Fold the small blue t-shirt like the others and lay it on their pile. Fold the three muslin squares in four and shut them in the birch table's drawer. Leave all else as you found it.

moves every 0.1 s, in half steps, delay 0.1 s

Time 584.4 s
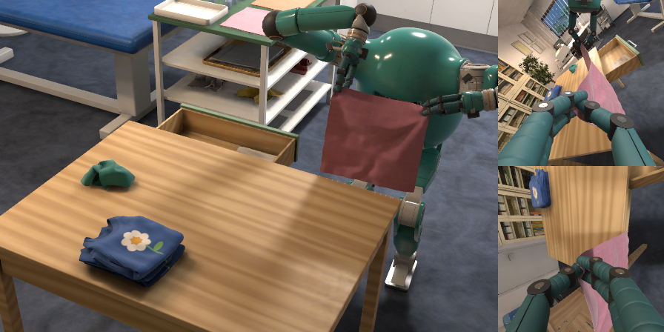C533 R574727704468571437532570563000t500495646i512502646m488505648e531708774 L633727673405528515532571563000t500501644i512501645m488495648e750723705

R495536490 L495536492
R493540485 L493538487
R490534481 L490534481
R488526477 L488526477
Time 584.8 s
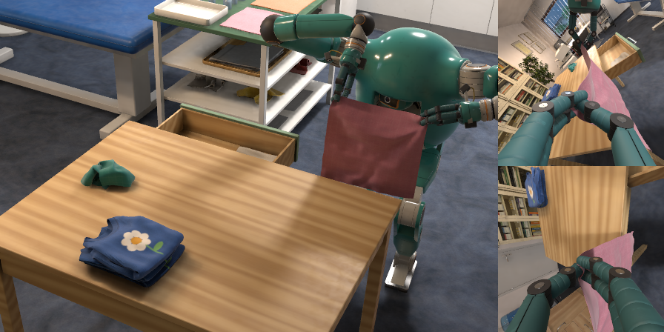C533 R573734701468571438532570564000t500495646i512502646m488505648e529712773 L632734671405529515532571563000t500501644i512501645m488495648e748724704

R483518467498498500500 L483518467
R478512458 L478512456
R473508448 L473508448
R471508444 L471508444
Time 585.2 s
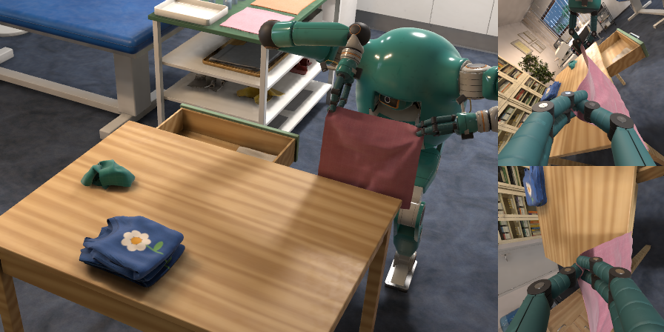C533 R569738693468571437532571563000t500495646i512502646m488505648e529715770 L628738663405529516532571563000t500501644i512501645m488495648e742725698

R471508444e505508488 L471510444
R473512448 L472512448
R474514450 L474516450e456504474
R474522452e504526480 L476520452e454502474
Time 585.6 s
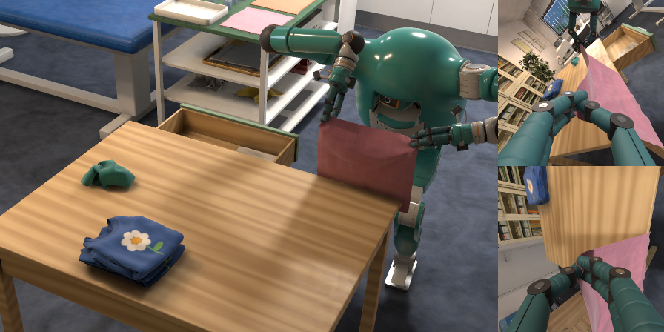C533 R563740682468571437532570563000t500495646i512502646m488505648e530718767 L622740651405529516532571563000t500501644i512501645m488495648e732726691

R476524452 L476524454
R478528456 L476528454
R480528458 L478528458
R481528462 L479528462
